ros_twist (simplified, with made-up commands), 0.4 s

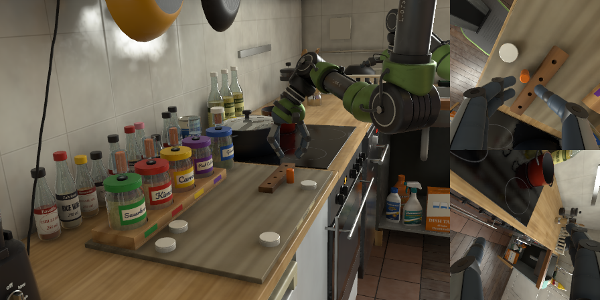R 352 -424 229, 61 -44 -65, 53 -38 76, 126, tips 0 -75 146, 12 74 147, -12 74 147. L 435 52 97, -1 0 -100, 80 60 -1, 30, tips 0 24 146, 12 -23 147, -12 -23 147. Base. Camera -113 1100 460, 57 -77 -28, -81 -58 -6

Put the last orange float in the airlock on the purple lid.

right_twist: {linear: {x: 0.000, y: 0.000, z: 0.000}, angular: {x: 0.00, y: 0.00, z: 0.00}}
right_gripper: {position: 0.126}
right_thumb: {thumb_x: 0.000, thumb_y: 0.000, thumb_z: 0.000}
right_index: {index_x: 0.000, index_y: 0.000, index_z: 0.000}
right_middle: {middle_x: 0.000, middle_y: 0.000, middle_z: 0.000}
left_twist: {linear: {x: 0.002, y: 0.002, z: -0.090}, angular: {x: 0.01, y: -0.02, z: 0.02}}
left_gripper: {position: 0.031}
left_thumb: {thumb_x: 0.000, thumb_y: 0.000, thumb_z: 0.000}
left_index: {index_x: 0.000, index_y: 0.000, index_z: 0.000}
left_middle: {middle_x: 0.000, middle_y: 0.000, middle_z: 0.000}
cmd_vel: {linear: {x: 0.000, y: 0.000}, angular: {z: 0.000}}
